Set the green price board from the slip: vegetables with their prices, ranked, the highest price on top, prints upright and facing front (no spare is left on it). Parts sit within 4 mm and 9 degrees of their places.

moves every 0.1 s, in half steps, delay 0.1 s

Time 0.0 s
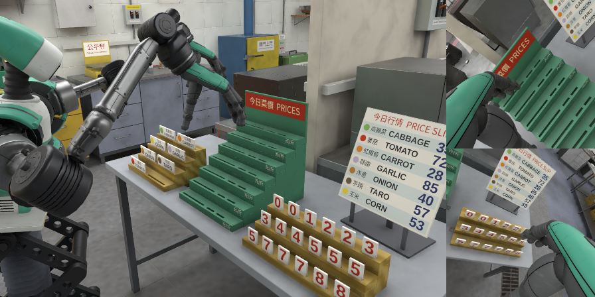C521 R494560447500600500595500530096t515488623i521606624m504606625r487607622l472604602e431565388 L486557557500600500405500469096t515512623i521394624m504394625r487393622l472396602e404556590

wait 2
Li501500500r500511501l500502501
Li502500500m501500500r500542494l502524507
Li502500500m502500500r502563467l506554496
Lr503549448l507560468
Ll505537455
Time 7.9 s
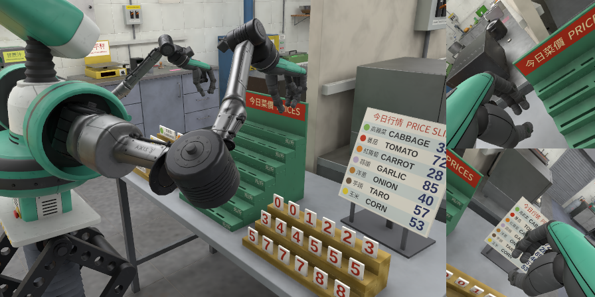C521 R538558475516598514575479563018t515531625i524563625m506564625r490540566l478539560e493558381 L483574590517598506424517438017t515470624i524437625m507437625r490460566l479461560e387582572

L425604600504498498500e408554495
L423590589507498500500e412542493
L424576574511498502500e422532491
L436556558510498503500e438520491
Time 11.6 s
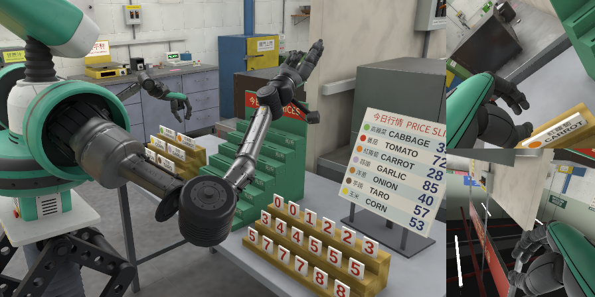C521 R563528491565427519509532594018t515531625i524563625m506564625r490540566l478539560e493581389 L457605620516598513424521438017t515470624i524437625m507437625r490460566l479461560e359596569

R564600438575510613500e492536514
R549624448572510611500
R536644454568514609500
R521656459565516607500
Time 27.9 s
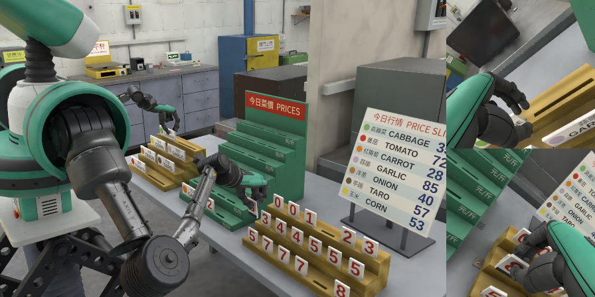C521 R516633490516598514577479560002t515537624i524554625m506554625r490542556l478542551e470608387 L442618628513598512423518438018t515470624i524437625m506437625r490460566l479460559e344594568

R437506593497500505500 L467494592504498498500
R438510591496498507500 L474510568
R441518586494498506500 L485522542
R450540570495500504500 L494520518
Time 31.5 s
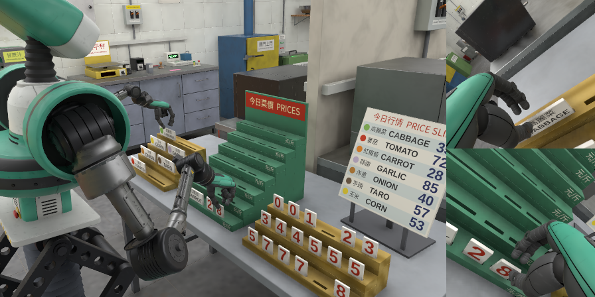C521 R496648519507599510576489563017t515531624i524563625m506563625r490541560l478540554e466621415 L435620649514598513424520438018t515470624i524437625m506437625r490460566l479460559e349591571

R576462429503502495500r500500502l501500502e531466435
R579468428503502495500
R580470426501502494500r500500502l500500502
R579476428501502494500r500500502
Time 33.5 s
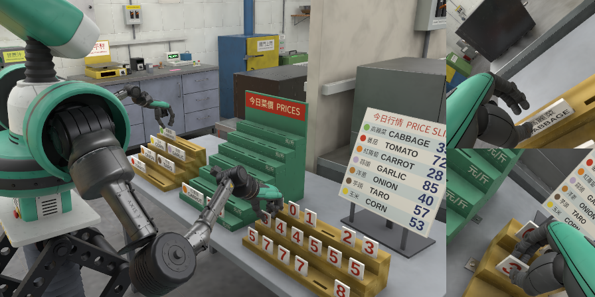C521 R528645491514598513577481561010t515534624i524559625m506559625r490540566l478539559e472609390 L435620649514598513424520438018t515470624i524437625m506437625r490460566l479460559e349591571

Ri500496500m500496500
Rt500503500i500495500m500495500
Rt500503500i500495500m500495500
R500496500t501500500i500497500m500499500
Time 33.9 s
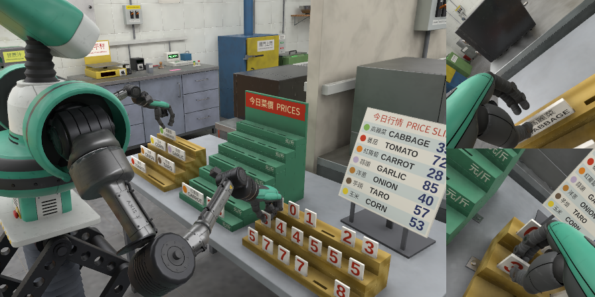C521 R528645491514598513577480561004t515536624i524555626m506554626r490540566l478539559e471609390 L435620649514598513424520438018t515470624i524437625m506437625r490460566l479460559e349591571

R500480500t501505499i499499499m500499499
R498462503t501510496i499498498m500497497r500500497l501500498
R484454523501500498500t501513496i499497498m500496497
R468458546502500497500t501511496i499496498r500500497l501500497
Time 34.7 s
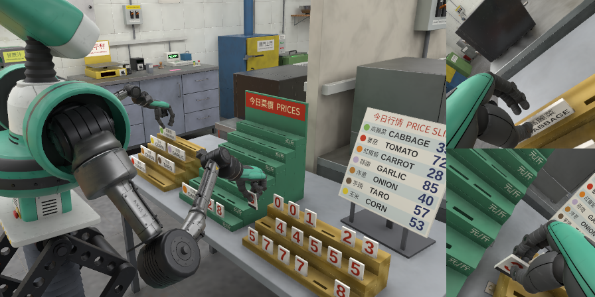C521 R517635506517597515576478561002t515537624i524554625m506554625r491540561l479540555e473613401 L435620649514598513424519438018t515470624i524437625m506437625r490460566l479460559e349591571

R434496598498500503500r500501497l500501498
R435498596496500507500
R437500595494500510500
R440506590492500509500r499501499l500501498
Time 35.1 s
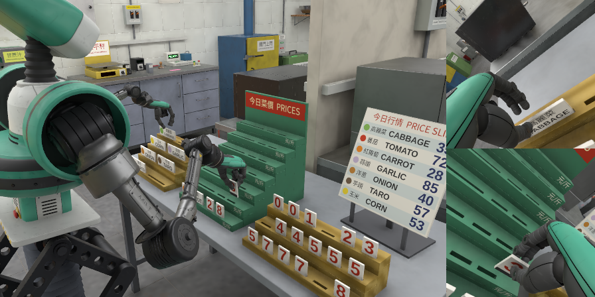C521 R504635526514598513577481561002t515537624i524554625m506554625r491541558l479540553e470619422 L435620649514598513424520438018t515470624i524437625m506437625r490460566l479460559e349591571

R456520567493498508500
R473530538497498505500
R489524515r500501499
hold
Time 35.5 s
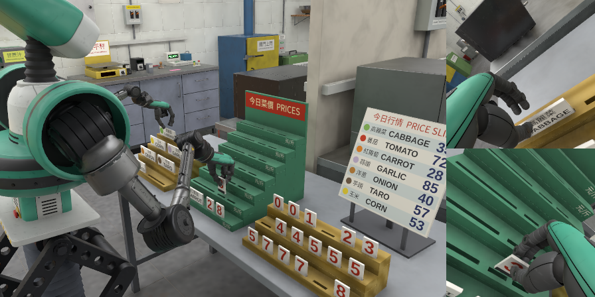C521 R495639538509599509577488562002t515537624i524554625m506554625r490541557l478541551e467619437 L435620649514598513424519438018t515470624i524437625m506437625r490460566l479460559e349591571

hold
hold
R500506500498502503500 L500514500
R502512501497502505500 L500526500
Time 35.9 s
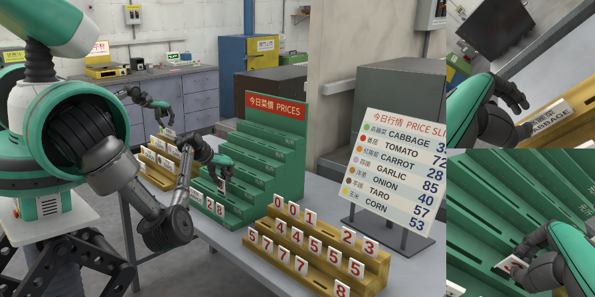C521 R495640538508599509577488562002t515537624i524554625m506554625r490542556l478541551e467619437 L435620649514598513424520438018t515470624i524437625m506437625r490460566l479460559e349591571

R502512501 L500534500
R501510498499500502500 L499530502
R501510498 L500520500
R501510498 L500506500499500497500
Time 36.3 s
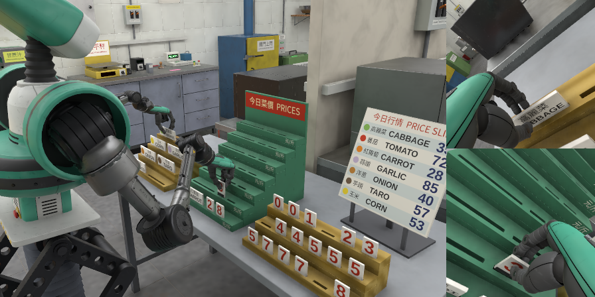C521 R495642538506600507578491562002t515537624i524554625m506554625r490542556l478541551e466619438 L435626649514598513424519438018t515470624i524437625m506437625r490460566l479460559e349593570

R500508500
L498500499500500500500
hold
hold
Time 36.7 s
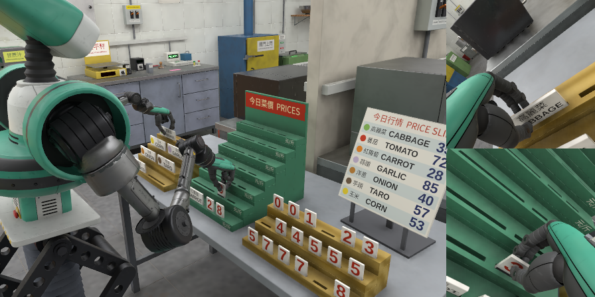C521 R495644538506600507578491562002t515537624i524554625m506554625r490542556l478541551e466620437 L435627649515598513424520438018t515470624i524437625m506437625r490460566l479460559e349593570

R498506499t500508498i499496499m500497499r500501500 Lt500498500i500502500m500503500
R498512499t500503499i500499499m500499499 Lt500496500i500504500m500505500
Rt500499500i500501500m500501500r500499500 Lt500496500i500504500m500505500
R501504498t500499500m500501500r500499500 Lt500496500i500504500m500505500
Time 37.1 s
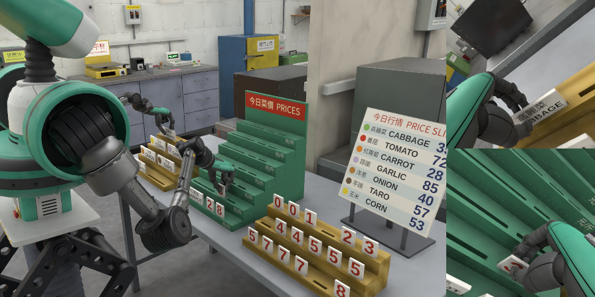C521 R495645538506600507578491562003t515536624i524554625m506555625r490543556l478541551e466620437 L435627649515598513424520438012t515467624i524440625m506440625r490460566l479460559e349593570

Rt500498500i500502500m500502500 Lt500496500i500505500m500505500
R501496498t500498500i500503500m500503500 Lt500496500i500505500m500505500
R501476498t500494500i500507500m500507500r500500501l500499501 Lt500496500i500505500m500505500
R503458490t500496500r500498503l501498503e514492499 L500496500t500501500m500500499
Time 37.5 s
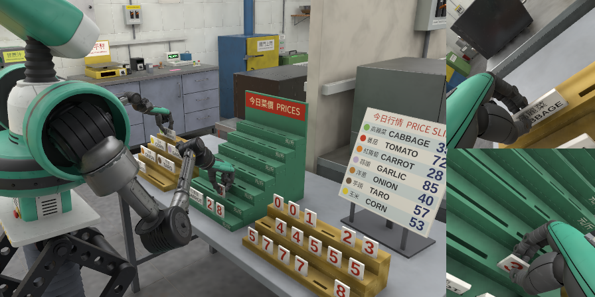C521 R495645538506600507578491562008t515534624i524557625m506558625r490542556l478541551e465620437 L435627649515598513424520438004t515464625i524445626m506445626r490460566l479460559e349593570

R515454458501500498500i500505500r500499506l500498505e521494468 L500480500t501495498i499502499m500502498
R531464423502500497500m500502500r500499504 L502460497t501490496i499503498m500504497r500500497l500500498
R541482399503500495500i499501500r500500503l500500502 L510444478t501486496i499503498m500505498
R541496390503500495500r500500502l501500502 L521440457503500499500t501488496i499504498r500500497l500500497
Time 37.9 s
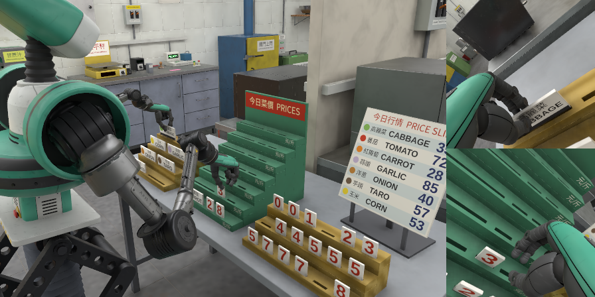C521 R500637528508599509578488562018t515531624i524563625m506563625r490540562l478539556e469619430 L435622649515598513424520438002t515463624i524446625m506446625r490460564l479460558e349592570

R542502388503500495500r500500502 L533456427504500498500t501489497i499505498m500505498r500500497
R544504389503500495500r500500502 L543478407504500498500m499506497r500500497l501499498
R544506389502500497500r500500502l500500502 L550496395r500500497l501499498
R541508390502500497500r500500502e495454381 L551500393503502499500
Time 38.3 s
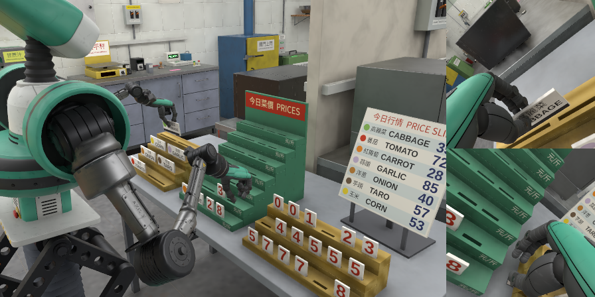C521 R509637505512599511577484561018t515530624i523563625m506563625r490540564l479539558e470617407 L442614633516597516424522438002t515462624i524445625m506446625r490460561l479460555e346593569

R540516396503500495500e489446387 L551500393r500499497l500500498
R537528406503500495500 L551500393
R524540435 L553500394m500505498r500499497l500500498
R513546466 L553502394501500503500
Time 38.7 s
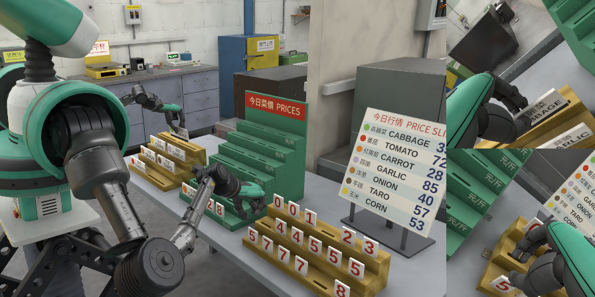C521 R517642485515598513577480561018t515530624i523563625m506563625r490540566l479539559e467607384 L453615611516597517424523439002t515462624i524445625m506446625r490459558l479460553e348598566

R504532489 L552500396500500504500
R502514497 L552500396497500505500r499499499l500499499
L552500396497500505500
L553500394496500507500
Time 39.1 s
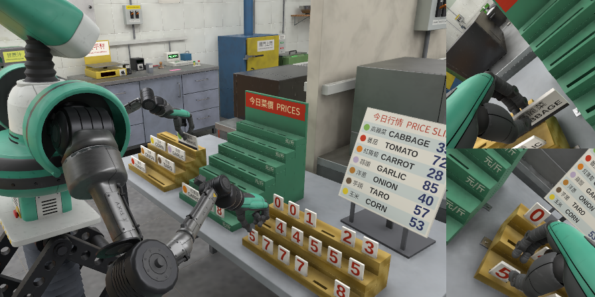C521 R518647482515598513577480561018t515530624i523563625m506563625r490540566l479539559e465606380 L464615590514598516424521439002t515462624i524445625m506446625r490458556l479459551e358603563

L552502396495500509500
L551508398495502509500
L543532410496502507500
L536556426497500505500e537518473
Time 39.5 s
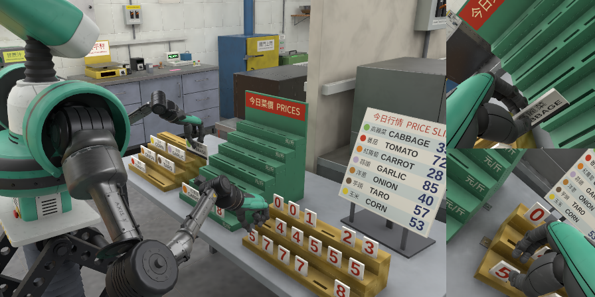C521 R518647482515598513577480561018t515530624i523563625m506563625r490540566l479539559e465606380 L475616568508599514422515439002t515462624i524445625m506446625r490458556l478458551e373608558

L522578455498500503500
L510586478499500502500
L502580492
L499562497
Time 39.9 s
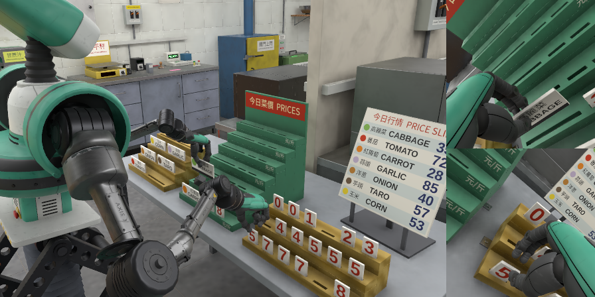C521 R518647482515598513577480561018t515530624i523563625m506563625r490540566l479539559e465606380 L479632560505599512422512438002t515462624i524445625m506446625r490458556l478458551e376612553

L499534502
hold
L500500500
hold
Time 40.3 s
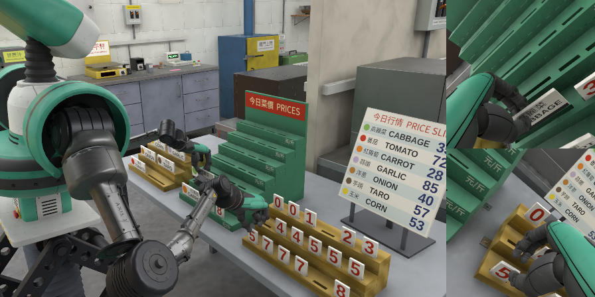C521 R518647482515598513577480561018t515530624i523563625m506563625r490540566l479539559e465606380 L479639560506599512422512438002t515462624i524445625m506446625r490458556l478458551e374614551

R500502500
R502512501 L500502500501502503500
R502526501503500499500 L502504501501502505500
R502534501 L502504501501504505500
R500534500 L502504501501504505500
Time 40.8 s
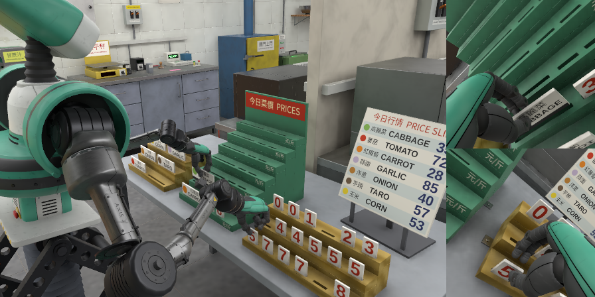C521 R518651482515598514577480561018t515530624i523563625m506563625r490540566l479539559e464607380 L479639560504599513421511439002t515462624i524445625m506446625r490458556l478458551e375614551

R500520500 L500508500
L500510500
L501512498
L502510497
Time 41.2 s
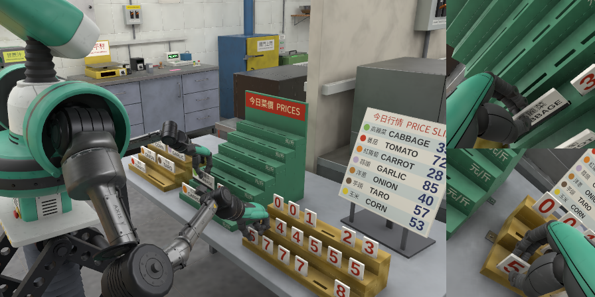C521 R518654482515598514577480561018t515530624i523563625m506563625r490540566l479539559e463608381 L479641560502599513420509441002t515462624i524445625m506446625r490458556l478458551e375613551

L500510500495500497500
L495510504491500492500
hold
hold
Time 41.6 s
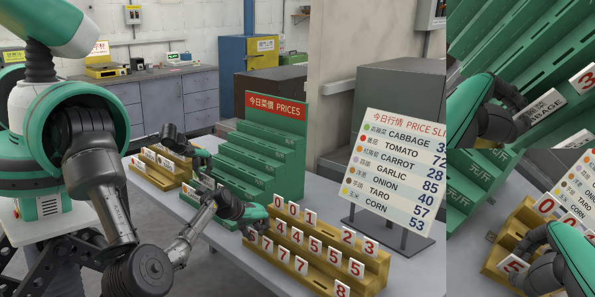C521 R518654482515598514577480561018t515530624i523563625m506563625r490540566l479539559e463608381 L479644560505599509420509440002t515462624i524445625m506446625r490458556l478458551e374614551

hold
Lt500489496r500499500
Rt500502500i500498500m500498500 L500500500t500492497i499504499m500503499
Rt500504500i500496500m500496500 L500504500t500497499i500501499m500501499
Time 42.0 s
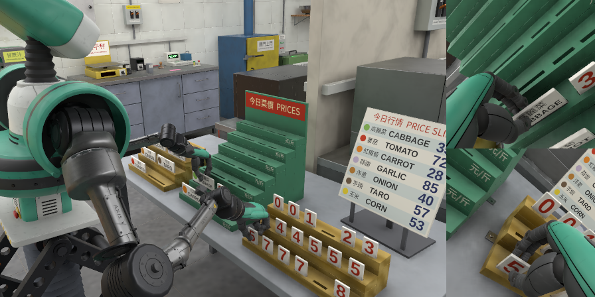C521 R518654482515598514577480561018t515530624i523563625m506563625r490540566l479539559e463608381 L479644560505599509421510440002t515462624i524445625m506446625r490457556l478458551e373614551

Rt500504500m500496500 L500508500t500501500i500499500m500499500r500501500
Rt500504500i500496500m500495500 L500508500t500501500m500499500
Rt500504500i500496500m500495500 L500504500t500502500i500498500m500498500
Rt500504500i500496500m500495500 Lt500502500i500497500m500497500
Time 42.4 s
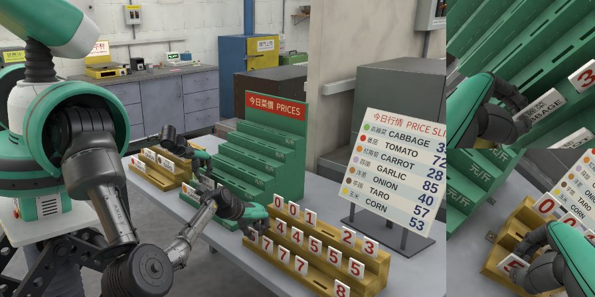C521 R518654482515598514577479561008t515535624i523558625m506558625r490540566l479539559e463608381 L479645560505599509421510440005t515464624i524444625m506444625r490458556l478458551e373615551

Rt500504500i500496500m500495500 L500496500t500505500i500494500m500493500r500500501l500501501
Rt500499500i500495500m500500499 L500480500i500494500r500502503l501503503
R498496499t500502499i500500499m500499499 L498460503r500501506l500502505
R498482499t501507498i499499499m500497499r500500499 L485438517497500501500m500498500r500501504e500480523
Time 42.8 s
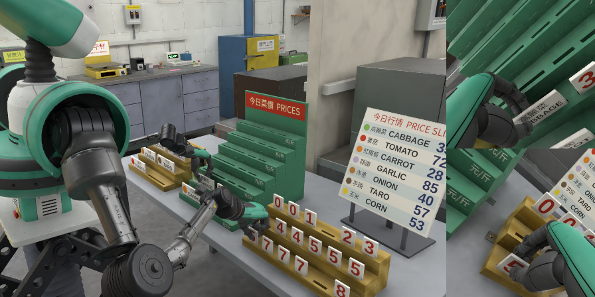C521 R518654482515598514577479561005t515535625i524554626m506555625r490540566l479539559e463608381 L479643560505599509421510440016t515469624i524438625m506438625r490460558l479461553e373614551

R500464500t501512496i499498498m500495498r500500497l501500498 L471428534496498502500r500500503l500500502
R498444508t501513496i499495499m499494498 L453444556495498504500r500500502l501500502
R493434524499498502500i499495498m499494497r500500497l501500497 L439470573493500508500r500500502
R484438551496498502500r500500497 L429490581493500508500r500500502l501500502
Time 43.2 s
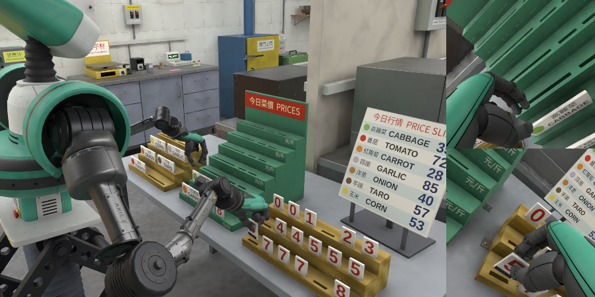C521 R518646483515598514577480561002t515538624i523555625m506554625r490540563l479539557e464606380 L472631568503600507421507439017t515469624i524437625m506437625r490460563l479461557e371610556

R477450579495500504500t501511496r500500497l500500498 L428498583494500506500r500500502l500500502
R471468597r500500497l500500498 L430504584495498504500r500500502
R467482604497500505500 L430504584r500500502l500500501
R466488605497500505500r500501497l500501498 L428502583
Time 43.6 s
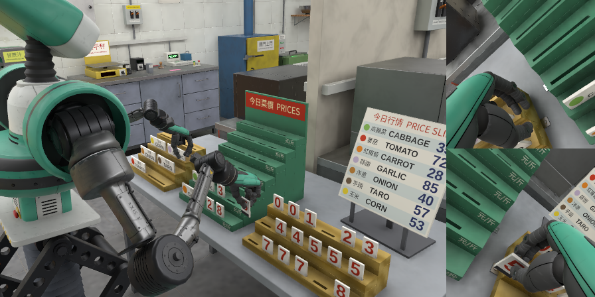C521 R513637499512599512577483561002t515538624i523555625m506554625r491540560l479539554e470612394 L457630585500600502421501439018t515469624i524437625m506437625r490460565l478461559e357606562

R467488604495500504500 L428502580e428462516
R468494599496500502500 L428502580501498498500
R469502593498500503500r499501499l500501498 L427504582503498495500
R477516568e499502562 L427504582504498493500
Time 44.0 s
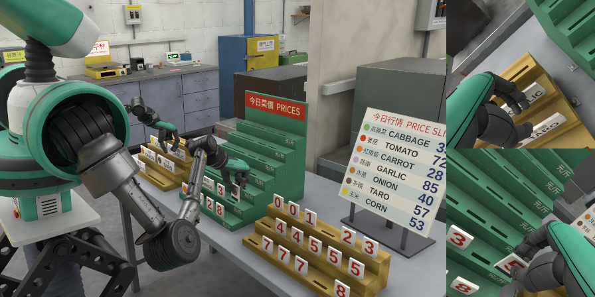C521 R506636520509599509578487562002t515538624i523555625m506554625r491541557l479540553e472618418 L442631602501600503422502438018t515469624i524437625m506437625r490460566l479461559e343598564

R487526539499500502500 L428502580507500492500
R496522514r500501499l500501499 L428502580508500491500
L427502578509498489500
L428508576510498487500
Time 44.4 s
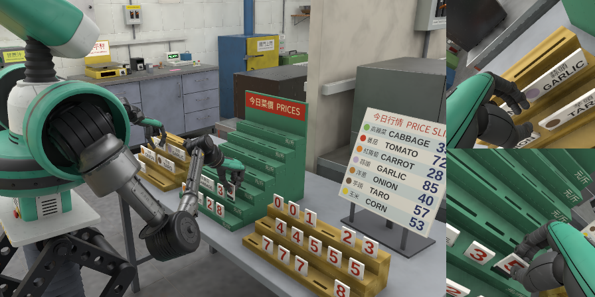C521 R503640528508599508578489562002t515538624i523555625m506554625r490542556l478541551e471618427 L427632619507599507422510438018t515469624i524437625m506437625r490460566l479461559e329590564

L434516570510498487500
L453526553505498491500
L473532531503500495500
L489524510
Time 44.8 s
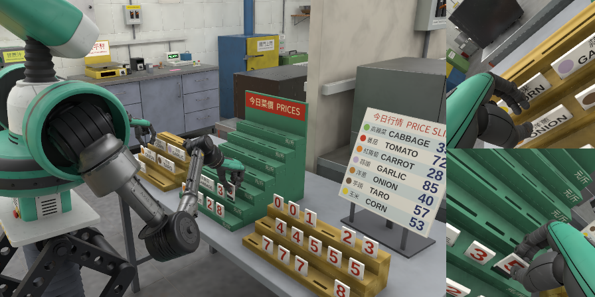C521 R503640528508599508578489562002t515538624i523555625m506554625r490542556l478542551e471618427 L415635632514598512424519438018t515469624i524437625m506437625r490460566l479461559e322585562

L497510501
hold
Rt500510497r500501500 L500498500
R500500500500498500500
R500502500498496499500
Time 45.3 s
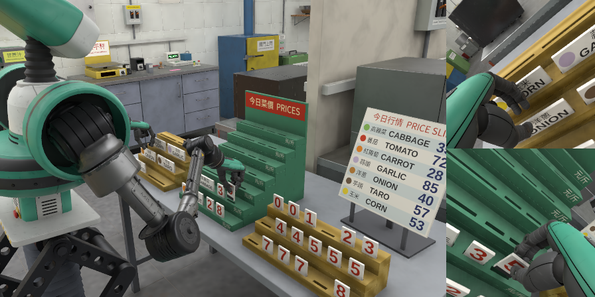C521 R503640528508599508578489562002t515538624i523555625m506554625r490542556l478542551e471618427 L414637633515598513424520438018t515469624i524437625m506437625r490460566l479461559e322586561

R500506500499494497500
R500508500499492497500
R498508499499492497500
R500508500
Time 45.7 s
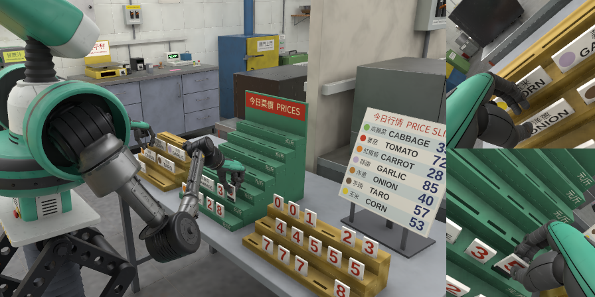C521 R504641528509599508575488565002t515538624i523555625m506554625r490543556l478542551e471618426 L414637633515598513424520438018t515469624i524437625m506437625r490460566l479461559e322586561

R500510500
R500510500
R499510502
R500506500
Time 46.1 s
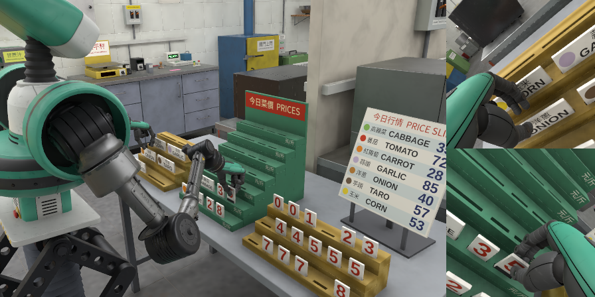C521 R503643528510599508574488566002t515538624i523555625m506554625r490543556l478542551e471618425 L414637633515598513424520438018t515469624i524437625m506437625r490460566l479461559e322586561

hold
hold
hold
R500506500t500506499i500498500m500497499
R500512500498500499500t500501500i500499500m500499500
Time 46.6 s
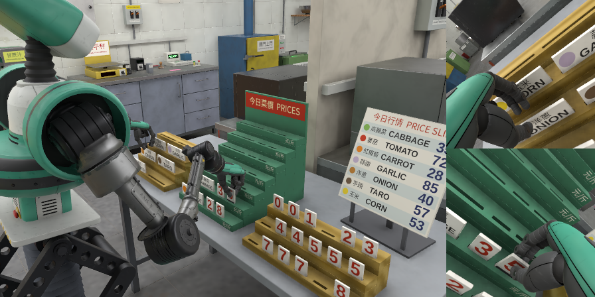C521 R503644528510599508574488566002t515538624i523555625m506554625r490543556l478542551e471618425 L414637633515598513424520438018t515469624i524437625m506437625r490460566l479461559e322586561

R500512500t500499500i500501500m500501500
Rt500498499i500502499m500502499
Ri500503500m500503500
R500496500t500497500i500503500m500503500
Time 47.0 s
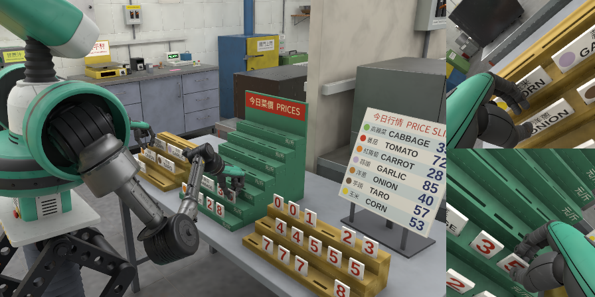C521 R503646528510599507574488567005t515536624i523556625m506555625r490543556l478542551e470619425 L414637633515598513424520438018t515469624i524437625m506437625r490460566l479461559e322586561

R501476498t500495500i500505500m500506500r500498503l500499503
R505456491i500504500m500506500r500497504
R523448465503500499500r500498506l501498506
R543452435504502498500i500502500l500499503
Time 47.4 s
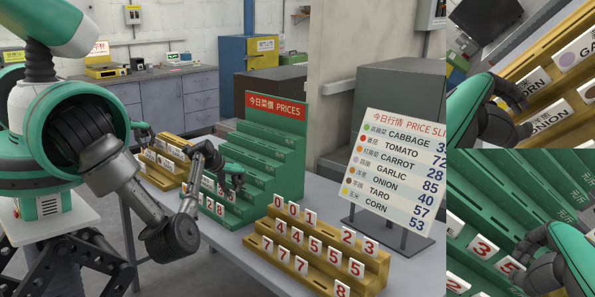C521 R504641527510599507574488566015t515531624i523561625m506561625r490541559l478541553e471618425 L414637633515598513424520438018t515469624i524437625m506437625r490460566l479461559e322586561

R560466412504504498500
R564478406r500500502l500500502
R566486402503502499500r500500502
R566486402504504498500r500500502e509464406
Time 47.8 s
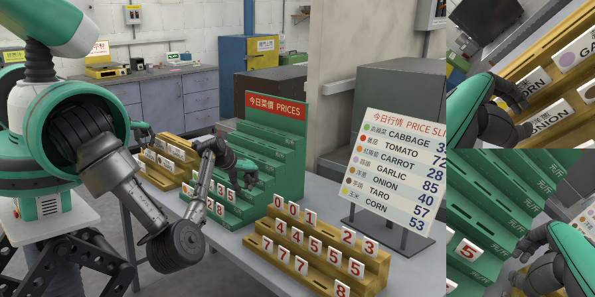C521 R515634512512599509575485565018t515531624i523563625m506563625r490540563l478540556e475615411 L414637633515598513424520438018t515469624i524437625m506437625r490460566l479461559e322586561

R565486404504504498500r500500502l501500502
R565488404504504498500
R564498406504504498500
R559512414
